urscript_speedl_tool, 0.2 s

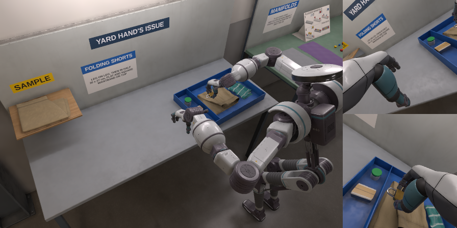R 336 1351 1476, -1 100 3, -48 -4 88, 35, tips 21 29 153, 30 84 154, 6 84 154. L 97 1282 1096, 0 100 1, 61 1 -79, 102, tips 21 3 153, 30 -119 155, 6 -119 155. Base. Camera 2328, 2 73 68, 100 -2 0

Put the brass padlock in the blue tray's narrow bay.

speedl(in_tool([0.100, -0.133, 0.010, 0.02, 0.00, -0.10]), a=5) # right
rq_move(211) # right
set_thumb([0.000, 0.000, 0.000]) # right
set_index([0.000, 0.000, 0.000]) # right
set_middle([0.000, 0.000, 0.000]) # right
speedl(in_tool([-0.040, 0.030, -0.004, 0.00, 0.00, 0.00]), a=5) # left
rq_move(31) # left
set_thumb([0.000, 0.006, 0.000]) # left
set_index([0.001, -0.006, 0.000]) # left
set_middle([0.000, -0.005, 0.000]) # left
set_base([0.000, 0.000, 0.00])
